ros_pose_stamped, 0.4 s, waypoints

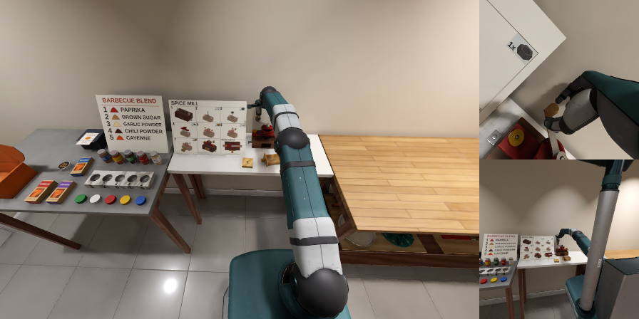R 861 67 162, 7 1 -100, 100 6 7, 21, tips 16 22 124, 15 72 126, 6 43 73. Base. Head 0 49. Camera 18 173 747, 66 0 -75, 0 -100 0
pose: {position: {x: 0.8612, y: 0.0672, z: 0.1617}, orientation: {x: 0.684, y: 0.728, z: 0.026, w: 0.023}}
gripper: {position: 0.0207}
thumb: {thumb_x: 0.0155, thumb_y: 0.0217, thumb_z: 0.1243}
index: {index_x: 0.0154, index_y: 0.0716, index_z: 0.1255}
middle: {middle_x: 0.0060, middle_y: 0.0433, middle_z: 0.0731}
base: {forward: 0.0000, left: 0.0000, turn_left: 0.000}
head: {pan: 0.002, tilt: 0.855}

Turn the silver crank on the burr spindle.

pose: {position: {x: 0.8281, y: 0.0734, z: 0.1532}, orientation: {x: 0.676, y: 0.732, z: 0.060, w: 0.058}}
gripper: {position: 0.0203}
thumb: {thumb_x: 0.0157, thumb_y: 0.0214, thumb_z: 0.1243}
index: {index_x: 0.0153, index_y: 0.0721, index_z: 0.1256}
middle: {middle_x: 0.0060, middle_y: 0.0433, middle_z: 0.0740}
head: {pan: 0.001, tilt: 0.853}
